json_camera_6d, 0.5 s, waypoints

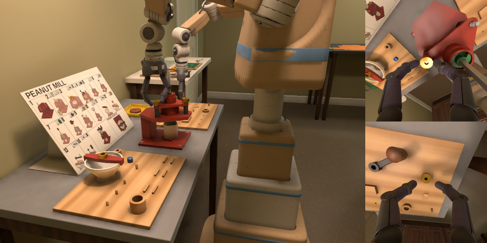R -1 -128 1438, 2 93 37, 15 -37 92, 38, tips 0 -28 146, 0 27 147. L -93 -74 996, 2 93 37, 80 -24 55, 28, tips 0 21 145, 0 -23 146. Base. Camera 478, -2 -93 -37
{"right": {"position": [-0.001, -0.128, 1.438], "rotation": [-0.989, -0.033, 0.147, 0.148, -0.369, 0.918], "gripper": 0.038, "thumb": [0.000, -0.028, 0.146], "index": [0.000, 0.027, 0.147]}, "left": {"position": [-0.093, -0.074, 0.996], "rotation": [-0.601, -0.284, 0.747, 0.799, -0.240, 0.551], "gripper": 0.028, "thumb": [0.000, 0.021, 0.145], "index": [0.000, -0.023, 0.146]}, "base": [0.000, 0.000, 0.000]}

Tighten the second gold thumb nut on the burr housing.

{"right": {"position": [-0.001, -0.128, 1.439], "rotation": [-0.989, -0.033, 0.147, 0.149, -0.368, 0.918], "gripper": 0.039, "thumb": [0.000, -0.028, 0.146], "index": [0.000, 0.027, 0.147]}, "left": {"position": [-0.093, -0.075, 0.998], "rotation": [-0.940, -0.105, 0.326, 0.342, -0.354, 0.871], "gripper": 0.033, "thumb": [0.000, 0.025, 0.146], "index": [0.000, -0.024, 0.146]}, "base": [0.000, 0.000, 0.000]}
